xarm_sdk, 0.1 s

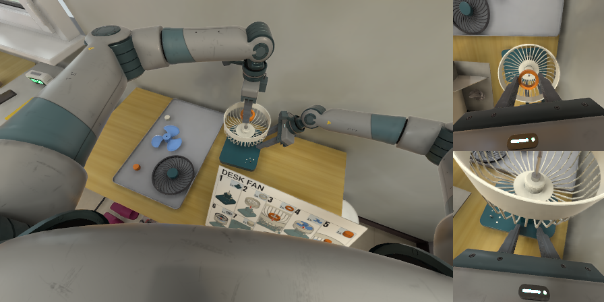R 572 -106 825, 6 59 -80, 100 -10 0, 46. L 575 -28 1002, 0 0 -100, 99 -12 0, 52. Base. Head 6 60. Camera 118 3 1511, 49 5 -87, 10 -99 0
right.set_servo_cartesian([572.4, -105.9, 824.7, 180.0, -36.5, 84.3])
right.set_gripper_position(305)
left.set_servo_cartesian([575.0, -28.3, 1002.4, -179.7, -0.2, 83.0])
left.set_gripper_position(346)
base.move(0.0, 0.0, 0.0)
head.move(5.8, 60.3)

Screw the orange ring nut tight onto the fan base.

right.set_servo_cartesian([572.3, -103.3, 811.7, 179.9, -36.1, 84.4])
right.set_gripper_position(308)
left.set_servo_cartesian([577.2, -30.9, 992.6, -179.8, 0.1, 83.8])
left.set_gripper_position(281)
